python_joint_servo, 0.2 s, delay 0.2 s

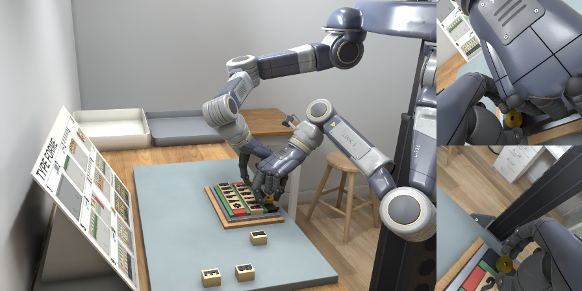R joints 9 75 -93 65 106 -106 -130, 398 -49 64, -1 0 -100, -98 -17 1, 27, tips 15 26 124, 23 68 125, 7 69 126, -9 40 66, -21 39 60. L joints 31 35 -92 117 -5 -104 73, 397 51 63, 7 1 -100, -98 -17 -7, 27, tips 14 -26 124, 24 -68 125, 6 -68 125, -10 -40 66, -22 -39 60. Torso joints 587. Base. Camera 756 858 518, -25 -90 -35, -97 26 3
right.servo_j([0.160, 1.316, -1.624, 1.142, 1.848, -1.857, -2.277])
right.gripper.move(0.027)
right.move_thumb(0.015, 0.026, 0.124)
right.move_index(0.023, 0.068, 0.125)
right.move_middle(0.007, 0.069, 0.126)
right.move_ring(-0.009, 0.040, 0.066)
right.move_little(-0.021, 0.039, 0.060)
left.servo_j([0.538, 0.602, -1.609, 2.044, -0.091, -1.808, 1.283])
left.gripper.move(0.027)
left.move_thumb(0.014, -0.026, 0.124)
left.move_index(0.024, -0.068, 0.125)
left.move_middle(0.006, -0.068, 0.125)
left.move_ring(-0.010, -0.040, 0.066)
left.move_little(-0.022, -0.039, 0.060)
torso.move(0.587)
base.move(0.000, 0.000, 0.000)

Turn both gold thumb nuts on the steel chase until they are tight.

right.servo_j([0.178, 1.308, -1.613, 1.145, 1.854, -1.842, -2.232])
right.gripper.move(0.016)
right.move_thumb(0.015, 0.030, 0.124)
right.move_index(0.023, 0.061, 0.125)
right.move_middle(0.006, 0.063, 0.125)
right.move_ring(-0.010, 0.040, 0.066)
left.servo_j([0.546, 0.604, -1.614, 2.045, -0.084, -1.796, 1.273])
left.gripper.move(0.020)
left.move_thumb(0.015, -0.027, 0.124)
left.move_index(0.024, -0.061, 0.125)
left.move_middle(0.006, -0.062, 0.125)
left.move_little(-0.021, -0.039, 0.059)
